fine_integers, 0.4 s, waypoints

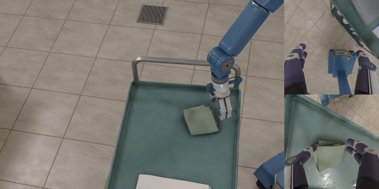R 553 -265 874, 3 8 -100, 23 97 9, 78, tips 0 -48 145, 12 47 147, -12 47 147. L 659 225 826, 0 0 -100, 0 -100 0, 126, tips 0 75 145, 12 -74 147, -12 -74 147. Camera 1274 558 2261, -29 -57 -77, -85 52 -7
55295,-26478,87358,3612,30938,1303,7784,0,-4810,14535,1152,4689,14671,-1152,4680,14671,65852,22521,82571,31412,0,-61,12610,0,7515,14544,1151,-7409,14653,-1152,-7409,14653

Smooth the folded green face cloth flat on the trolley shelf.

55884,-27139,87989,3454,30943,1517,6843,0,-4360,14535,1151,4408,14671,-1151,4400,14671,65843,22565,82556,31414,1,-31,12610,0,7515,14544,1151,-7409,14652,-1152,-7409,14653
